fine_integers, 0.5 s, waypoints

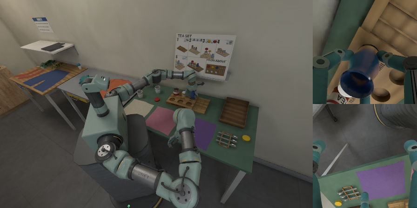R 410 -191 197, 0 0 -100, 0 100 0, 142, tips 0 -82 147, 71 41 147, -71 41 147. L 687 366 74, 16 18 -97, 33 -94 -12, 46, tips 0 32 146, 28 -14 146, -26 -15 146. Base. Camera 271 -587 892, 6 75 -66, 97 -19 -13
40976,-19105,19682,3,-31393,1,14210,0,-8181,14668,7068,4080,14675,-7069,4079,14675,68672,36645,7389,-29414,-4765,-2847,4593,0,3180,14603,2768,-1438,14614,-2600,-1475,14556,0,0,0

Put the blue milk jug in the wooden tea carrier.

40967,-19100,19688,4,-31404,-3,14210,0,-8180,14669,7067,4080,14675,-7068,4079,14675,68688,36767,6078,-29415,-4769,-2848,3101,0,1991,14205,1368,-638,14115,-1327,-681,13988,12,-3,-3
